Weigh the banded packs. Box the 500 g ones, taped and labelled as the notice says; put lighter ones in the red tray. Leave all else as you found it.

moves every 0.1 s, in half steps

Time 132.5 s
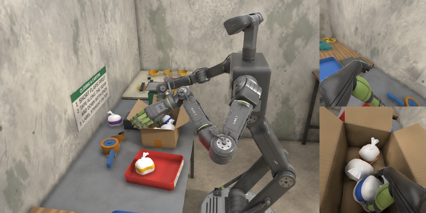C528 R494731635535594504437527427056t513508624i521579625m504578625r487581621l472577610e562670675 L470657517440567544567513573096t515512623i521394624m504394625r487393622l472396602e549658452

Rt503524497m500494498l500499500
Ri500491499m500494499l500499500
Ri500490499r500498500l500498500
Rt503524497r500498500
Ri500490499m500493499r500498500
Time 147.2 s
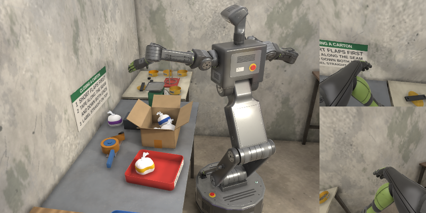C528 R647657783450567555565487575096t515486622i521608624m504608624r488608621l472606601e722656713 L450664712484573567598506517096t515517620i521389621m504388622r487386618l472390598e484609612

L448514442494464496500t500503499e504486500
L453514449494466496500m500499500e500498504
L455516453492466495500e495506508
L455520453492464495500e491518509
L457522455494464496500
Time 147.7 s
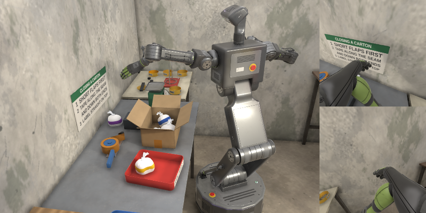C528 R647657783450567555565487575096t515486622i521608624m504608624r488608621l472606601e722656713 L436670698467578554588504548096t515519619i521387620m504387621r487386618l472390598e484608613

L461526455494466496500
L463528453492464495500
L465530451492464495500
L469536450494466496500
L471538450494466496500
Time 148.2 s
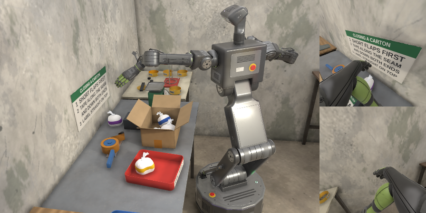C528 R647657783450567555565487575096t515486622i521608624m504608624r488608621l472606601e722656713 L426679685456582536568505573096t515519619i521387620m504387621r487386618l472390598e481617615

L469540452494464496500
L465540457494464496500
L461544461492464495500
L458552463492464495500
L456560467494466496500
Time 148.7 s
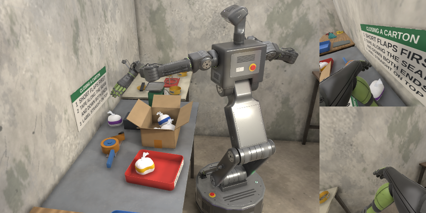C528 R647657783450567555565487575096t515486622i521608624m504608624r488608621l472606601e722656713 L415693673452586515541507591096t515519619i521387620m504387621r487386618l472390598e480640620

L458564471496468498500
L462566473494472498500
L472560476496478498500
L479550481498486500500
L489526487498494502500
